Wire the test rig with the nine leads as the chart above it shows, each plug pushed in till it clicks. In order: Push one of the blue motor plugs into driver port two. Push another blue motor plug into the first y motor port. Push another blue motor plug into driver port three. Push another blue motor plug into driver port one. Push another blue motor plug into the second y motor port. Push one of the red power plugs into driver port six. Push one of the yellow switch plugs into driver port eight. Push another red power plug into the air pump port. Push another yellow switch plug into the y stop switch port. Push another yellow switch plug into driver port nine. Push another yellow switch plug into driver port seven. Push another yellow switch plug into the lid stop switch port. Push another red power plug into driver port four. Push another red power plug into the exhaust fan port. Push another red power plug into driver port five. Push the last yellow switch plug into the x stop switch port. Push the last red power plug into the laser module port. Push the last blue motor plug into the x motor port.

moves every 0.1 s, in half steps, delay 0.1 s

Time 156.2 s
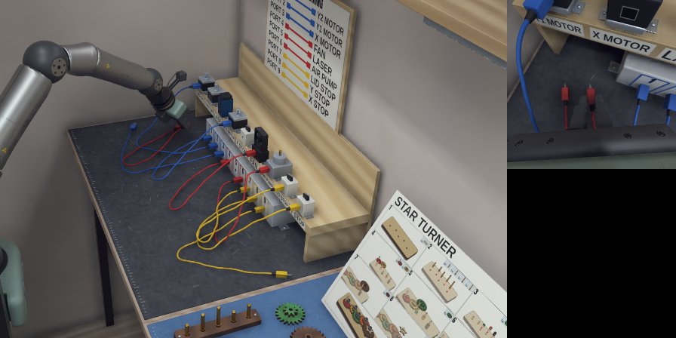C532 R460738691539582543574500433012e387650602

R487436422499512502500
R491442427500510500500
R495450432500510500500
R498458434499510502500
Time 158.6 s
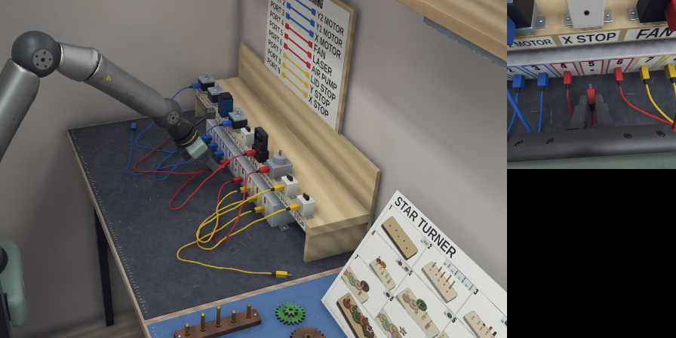C532 R487741634552582524541500409012e391640583

R508514503
hold
hold
hold
R511498502502502497500
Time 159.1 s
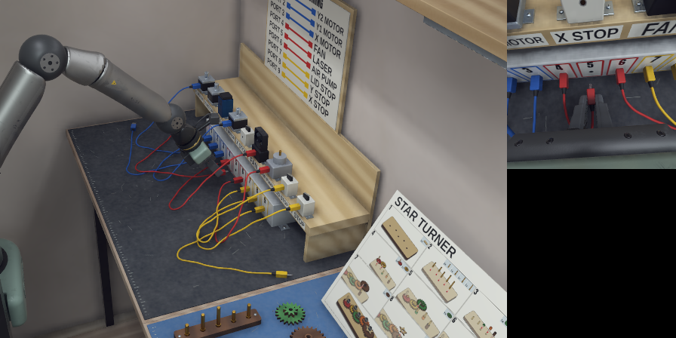C532 R488744634552582523540500408012e393643586

R521496504503502495500
R524498506
R522500507501500498500
R521500509
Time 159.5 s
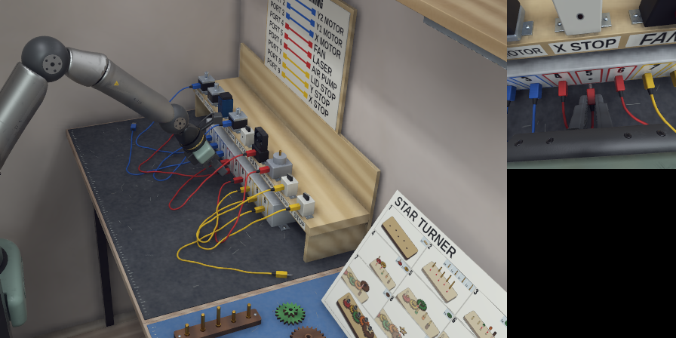C532 R492743635554581524539501408012e395644587

R522500510
R527500510
R530500513
R528500511
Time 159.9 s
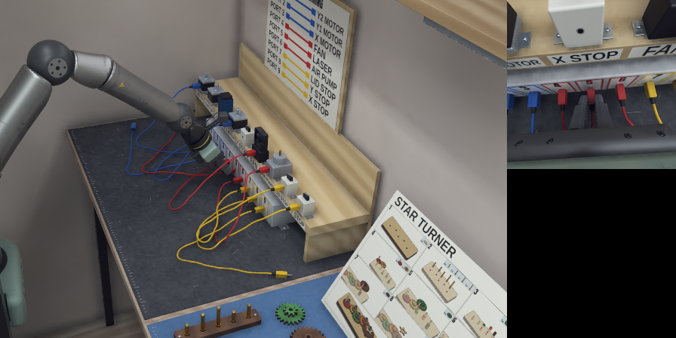C532 R495743637553581523540500408012e398646587

R521498509
R513498506
R505498503
R500498500
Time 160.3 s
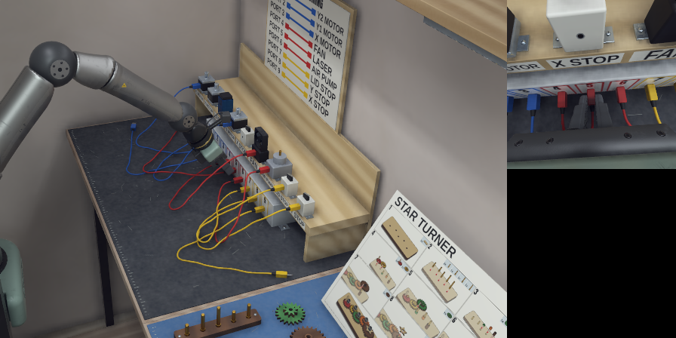C532 R496744637553581523540500408012e398646587

R497498498
hold
hold
R497498498498500499510
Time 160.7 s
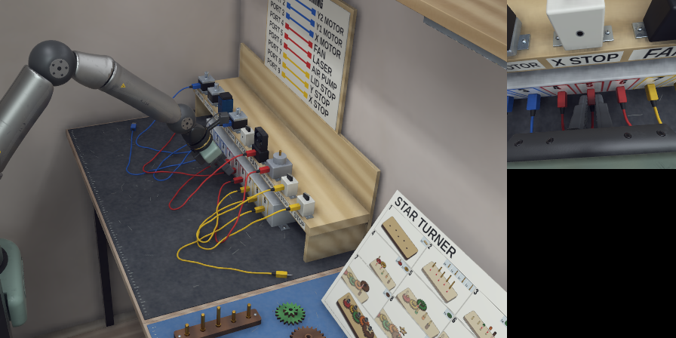C532 R496744637555580524540501408012e398646587

hold
hold
hold
R498498499
